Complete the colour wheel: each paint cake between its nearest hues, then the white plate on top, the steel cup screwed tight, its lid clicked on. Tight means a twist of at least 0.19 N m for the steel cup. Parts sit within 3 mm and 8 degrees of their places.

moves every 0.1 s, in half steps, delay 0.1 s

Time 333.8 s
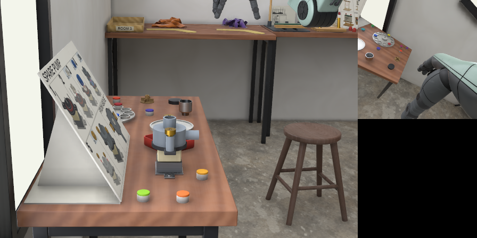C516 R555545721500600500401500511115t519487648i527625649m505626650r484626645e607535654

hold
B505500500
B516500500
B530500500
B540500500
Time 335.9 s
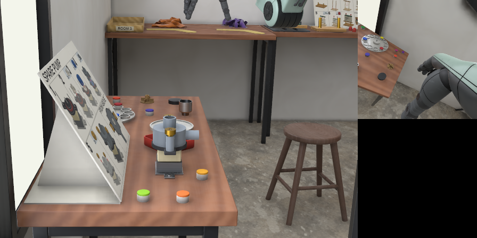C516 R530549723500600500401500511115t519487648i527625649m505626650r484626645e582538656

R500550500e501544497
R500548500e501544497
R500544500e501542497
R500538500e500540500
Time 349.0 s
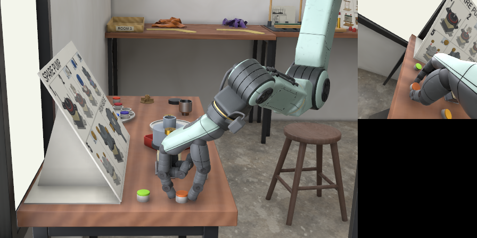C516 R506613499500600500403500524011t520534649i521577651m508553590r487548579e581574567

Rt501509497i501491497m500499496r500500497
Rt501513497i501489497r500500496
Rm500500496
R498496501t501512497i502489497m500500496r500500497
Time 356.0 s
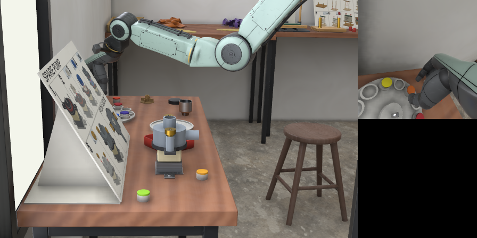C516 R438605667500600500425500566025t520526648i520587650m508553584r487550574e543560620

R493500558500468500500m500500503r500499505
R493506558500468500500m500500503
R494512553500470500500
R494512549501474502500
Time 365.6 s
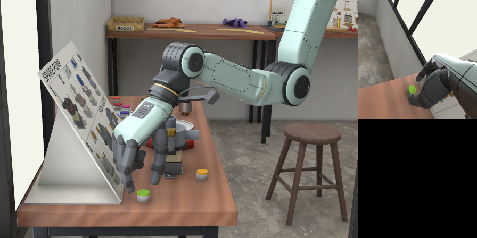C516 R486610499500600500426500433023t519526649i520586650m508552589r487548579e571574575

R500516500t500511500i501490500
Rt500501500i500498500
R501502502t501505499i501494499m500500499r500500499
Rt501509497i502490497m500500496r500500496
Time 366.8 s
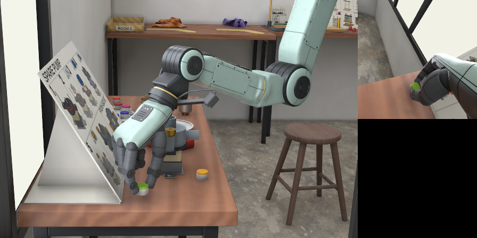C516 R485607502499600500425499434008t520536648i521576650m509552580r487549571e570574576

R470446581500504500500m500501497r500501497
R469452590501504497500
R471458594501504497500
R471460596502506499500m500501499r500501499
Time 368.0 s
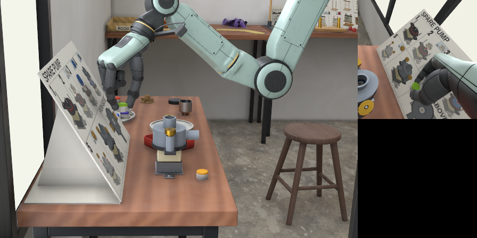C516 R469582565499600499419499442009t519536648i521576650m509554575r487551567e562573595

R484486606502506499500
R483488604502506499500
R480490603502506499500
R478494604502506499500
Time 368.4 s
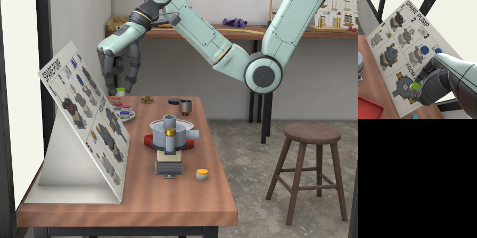C516 R466579588499600499416499445009t519536648i521576650m509554575r487551567e558571603

R472500604502506499500
R467508602500506500500
R459520596500506500500
R451534588502508499500
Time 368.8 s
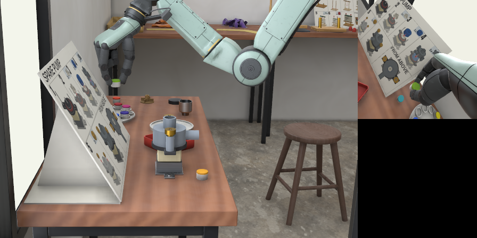C516 R459580611500600499414499449009t519536648i521576650m509554575r487551567e552567612

R444546574503508501500t502511497
R438554563503506501500
R435562556503506501500
R435566549501506502500
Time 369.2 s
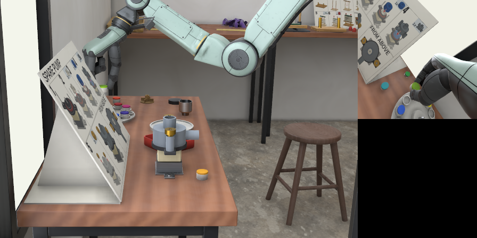C516 R447590627501600499412501453009t520536648i521576650m509554575r487551567e545562618

R441564543501506504500
R450556538
R464548528
R475536520
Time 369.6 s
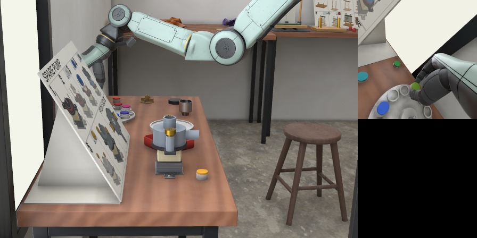C516 R435604637501600499410500456009t520537648i521576650m509554575r487551567e538555623

R486522509501502502500
hold
hold
R501498497503500501500
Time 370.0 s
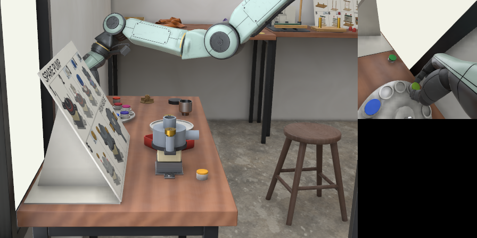C516 R432608639500600499410500456009t520537648i521576650m509554575r487551567e537554624

R499500498
hold
hold
R500502500
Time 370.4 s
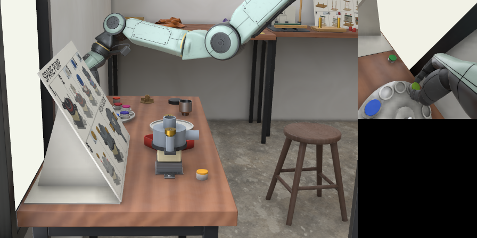C516 R432608639500600500410500456009t520537648i521576650m509554575r487551567e537554623

R500506500
R500508500
R500508500
R500508500
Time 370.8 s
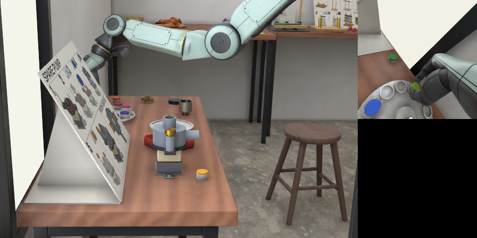C516 R432609639500600500410500456009t520537648i521576650m509554575r487551567e537554623

R500508500
R500506500
R500506500
hold
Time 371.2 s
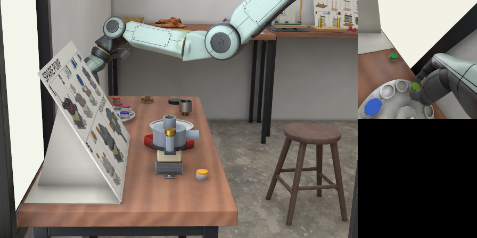C516 R432611639500600500410500456009t520536648i521576650m509554575r487551567e537554623

hold
Rt502508498i501492498
R500500500t500503499i500497499
Rt500499500i500501500
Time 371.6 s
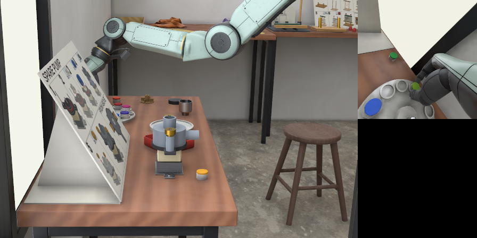C516 R432611639500600500410500456010t520536648i521576650m509554575r487551567e537554623

hold
R500498500t500499500i500501500
Rt500499500i500501500
R500496500t500497500i500503500
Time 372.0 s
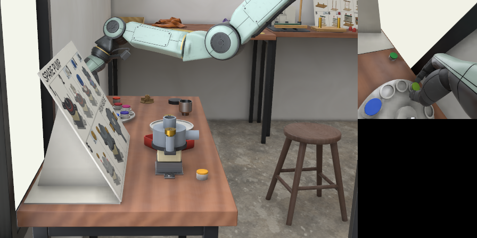C516 R432611639500600500410500456013t520534648i521578650m509554575r487551567e537554623

R501490497t500493500i499506500m500499504r500499503
R500478489t500492500i499507500m500498508r500497507
R500472477m499499510r500497508
R498476454m499499508r500498507
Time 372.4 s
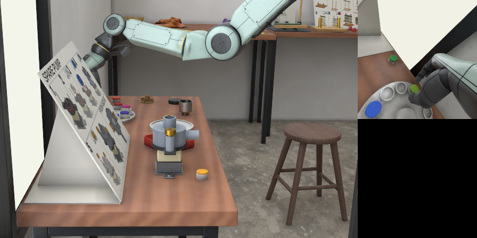C516 R432606636500600500410500456023t520527648i520585650m508552583r487548574e537555622

R498486430i500501500m500500506r500500505
R497494416m500500503r500500504
R498500413m500501502
R497504422r500500501
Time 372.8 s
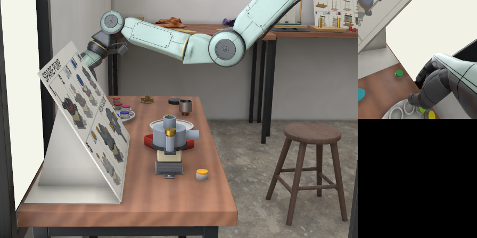C516 R432605619500600500410500456024t520526648i520587650m508552588r487548579e539559614

R497508435
R500514453m500500501
R499518468
R498512484
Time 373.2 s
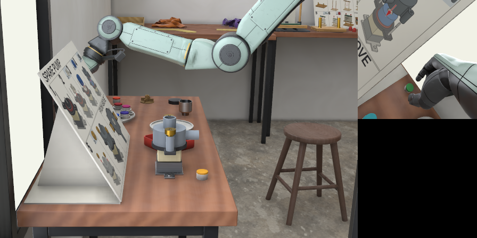C516 R431608608500600500410500456024t520526648i520587650m508552589r487548579e540560609

hold
hold
R501514502t500501500i500498500
R501528502t500504500i500495500
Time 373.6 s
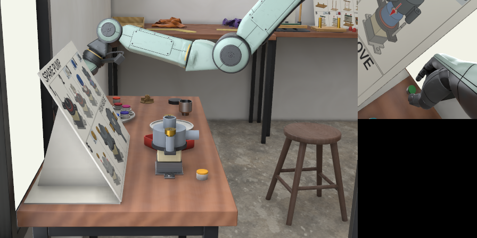C516 R431609607500600500410500456024t520526648i520586650m508552589r487548579e540560609

R500526500t500508500i501492500
R500516500t500510500i501490500
Rt500509500i500495500
Rt500503500i500495500
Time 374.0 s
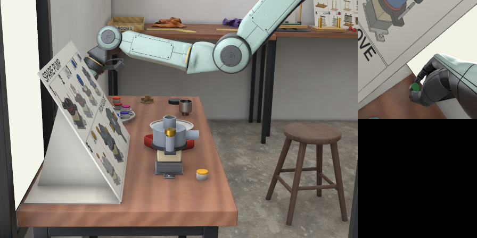C516 R431613607500600500410500456010t520535649i521577650m508552589r487548579e540561609

R500500500t500499500i500497499
Rt500503499i501492498m500500498r500501498
Rt501510497i502489496m500499496r500500496
Rt501512497i502489497
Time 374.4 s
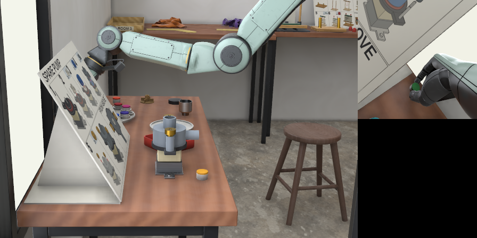C516 R431613607500600500410500456010t520535648i521575650m508552588r487549577e540561609

R501498502t501513497i502489497m500500496r500500497
R503482509500496500500t501512497m500500496r500500497
R508468521500488500500m500500496r500500497
R511470536498480501500m500500496r500501497
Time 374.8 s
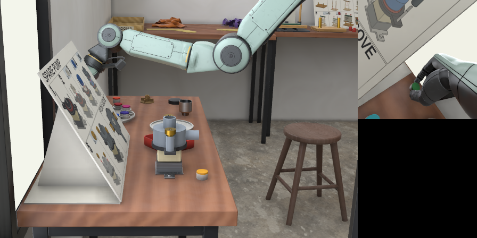C516 R432610610500600500412500453008t520536648i521575650m508552583r487548573e540560610

R515478552498472501500m500500496r500501497
R518484560500468500500
R519488559499468498500m500501497r500501497
R519492557499470498500
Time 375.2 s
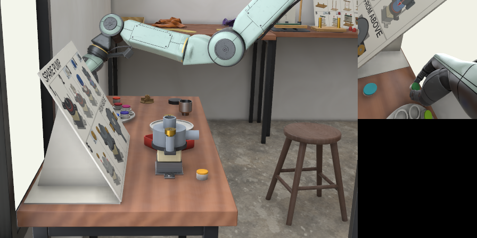C516 R436606622499600500425499434009t520536648i521575650m508552578r487550570e537556618

R516496554499474498500
R512506545500482500500m500501498r500502498
R510512533500490500500
R508512516501496497500
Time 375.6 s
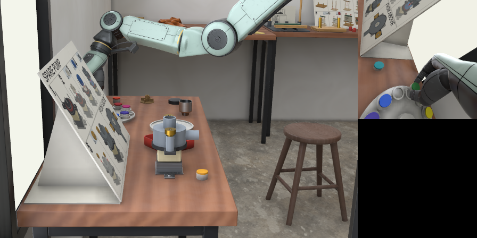C516 R439607631499600499435499424009t520536648i521575650m508554576r487552567e534552625

R501502504
hold
hold
R500500500
R500504500
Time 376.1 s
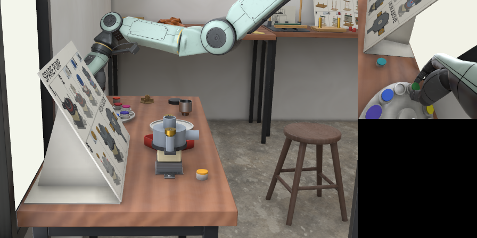C516 R439608632500600500436500423009t520536648i521575650m508554576r487552567e534551625

R500506500
R500508500
R500508500
R500508500
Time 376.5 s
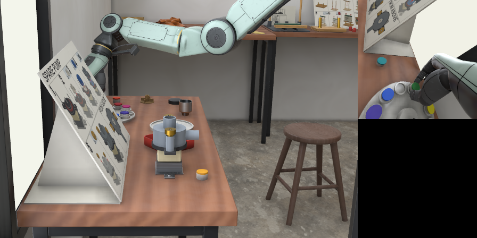C516 R439609632500600500436500423009t520536648i521575650m508554576r487552567e534551625

R500508500
R500506500
R500506500
hold
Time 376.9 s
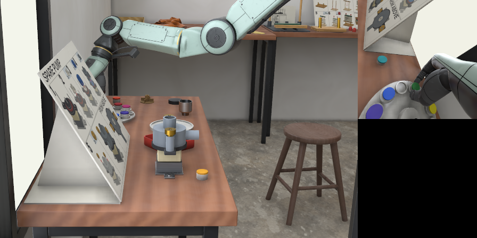C516 R439611632500600500436500424009t520536648i521575650m508554576r487552567e534551625

R500502500
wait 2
R500500500t502509498i501492498
Rt500503499i500497499
R500500500t500499500i500501500
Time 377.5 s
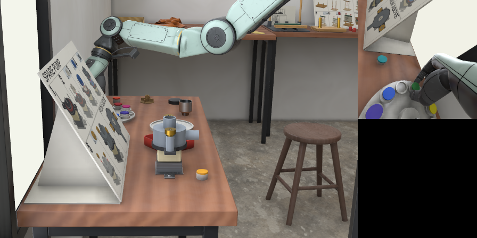C516 R439611632500600500436500424010t520535648i521576650m508554576r487552567e534551625

hold
Rt500499500i500501500
R500498500i500501500
R500494500t500497500i500503500
R502488499t500493500i499508500m500499504r500498504
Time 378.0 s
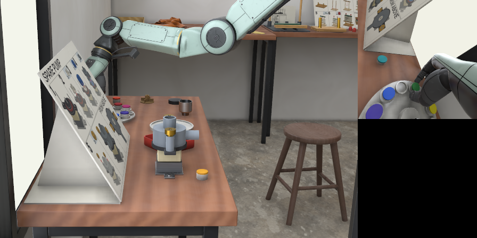C516 R439610632500600500436500424013t519534648i521578650m508554576r487552567e534551625

R512478493501500502500t500493500i499508500m500499507r500497507
R527470486t500495500i499506500m500500507r500497508
R544472475501500502500m500500507r500499507
R556478467503500501500i499501500m500500507r500500505
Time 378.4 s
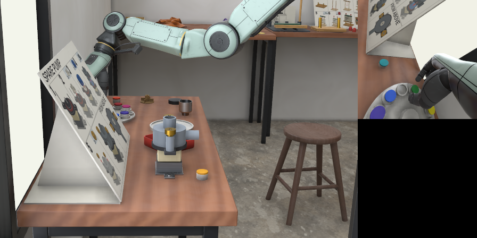C516 R443605630499600500435500424024t519527648i520586650m508553583r487549575e540557622

R567482461503500501500r500500504
R573482456503500501500
R580482450501498502500m500500502
R583482446501498502500
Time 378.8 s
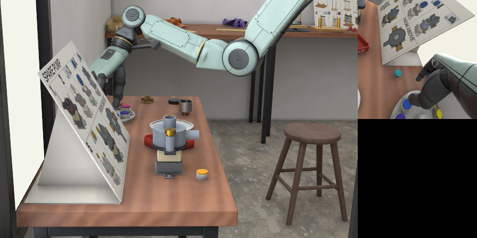C516 R458601621496600503435500424024t519526648i519587650m508553589r487549579e555568615

R586484443503500501500
R585486437503500501500
R583486436503500501500
R580486434501498502500
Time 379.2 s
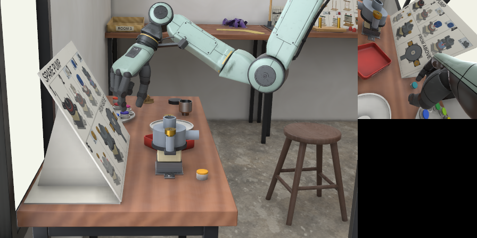C516 R476597608493600505435500424024t519526648i519587650m508552590r487549580e572576606

R580488432501498502500
R579488431503498501500
R578488429503498501500
R578488427501498502500
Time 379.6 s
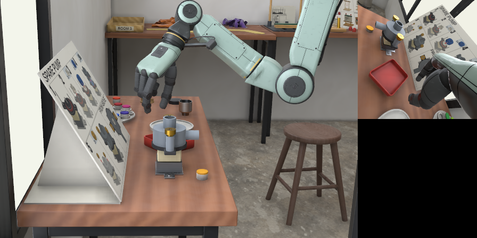C516 R495594591490599508436500423024t519526648i519587650m508552590r487549580e589580599

R576488429501498502500
R576488428501496502500
R573490426501496502500
R569492426501498502500
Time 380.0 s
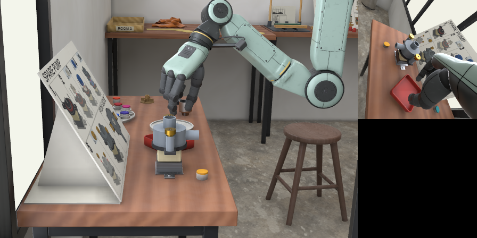C516 R510591577488599509437500422024t519526648i519587650m508552590r487549580e606580597

R562494426501498502500
R551498430501498502500
R540502434501498502500
R533506434501498502500
